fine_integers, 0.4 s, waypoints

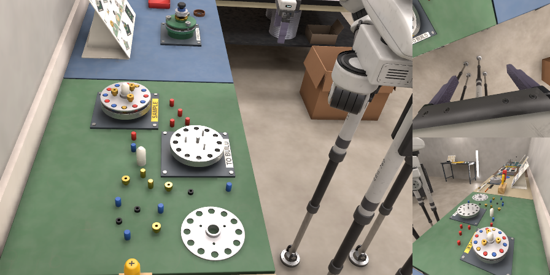R 439 -232 1146, 0 0 -100, 0 -100 0, 110. Base. Camera 684 1010 1729, -3 -76 -65, -100 -3 8
43929,-23158,114554,-31415,-11,0,11000,0,0,0

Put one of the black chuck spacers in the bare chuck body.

43868,-23188,114572,-31416,-6,-7,11000,4389,4081,1104
